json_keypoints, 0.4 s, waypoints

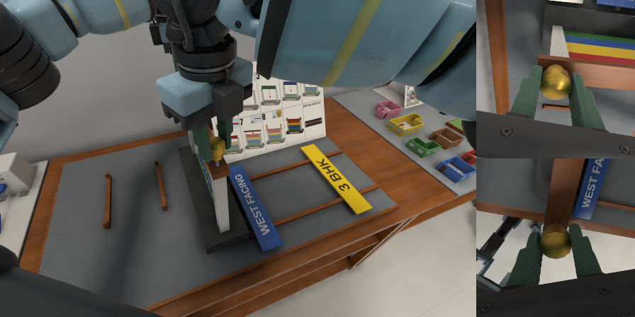R 420 120 328, 1 0 -100, 87 -50 0, 30. L 660 294 313, 0 0 -100, -87 -50 0, 30. Base. Head 15 46. Camera 188 21 559, 67 18 -72, 26 -97 0
{"right": {"points": [419.2, 119.6, 448.1, 398.3, 132.0, 327.9, 441.4, 107.1, 328.2]}, "left": {"points": [660.1, 294.0, 432.8, 638.5, 281.4, 312.8, 681.7, 306.1, 312.8]}, "base": [0.0, 0.0, 0.000], "head": [0.262, 0.803]}

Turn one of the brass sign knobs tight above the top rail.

{"right": {"points": [420.1, 120.0, 434.8, 412.0, 125.0, 314.8, 429.3, 115.0, 314.8]}, "left": {"points": [660.9, 294.0, 428.8, 652.2, 289.0, 308.8, 669.6, 298.9, 308.8]}, "base": [0.1, -0.1, 0.000]}
